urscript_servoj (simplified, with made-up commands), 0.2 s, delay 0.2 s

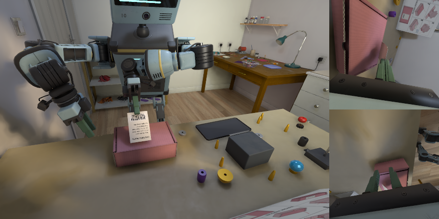R joints 132 33 -101 70 -64 79 -63, 624 -183 141, -4 30 -95, -99 -14 0, 28. L joints 130 5 -100 106 -136 98 20, 555 -28 169, 81 12 -58, 57 9 82, 0. Torso joints 330. Base. Camera 1083 19 476, -86 10 -49, 10 99 2
right: servoj([2.3084, 0.5691, -1.7656, 1.2298, -1.1218, 1.3816, -1.1042])
right: rq_move(191)
left: servoj([2.2724, 0.0823, -1.7391, 1.8430, -2.3798, 1.7159, 0.3462])
left: rq_move(255)
set_torso([0.330])
set_base([0.000, 0.000, 0.0000])

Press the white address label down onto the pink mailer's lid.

right: servoj([2.3075, 0.5567, -1.7638, 1.2322, -1.1236, 1.3769, -1.0899])
left: servoj([2.2633, 0.0856, -1.7490, 1.8466, -2.3930, 1.7052, 0.3481])
left: rq_move(254)
